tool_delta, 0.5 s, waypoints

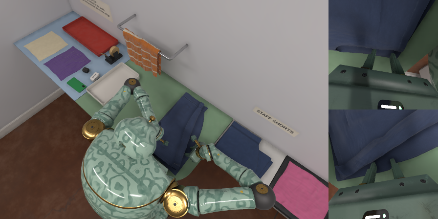R 142 1112 368, -37 88 30, 65 1 76, 40. L -98 1101 444, -22 95 21, -66 1 -75, 40. Base. Camera 1129, 0 86 51, 100 1 0

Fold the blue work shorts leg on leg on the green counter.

R499500501501501500501 L487471452498508489500 B500500500
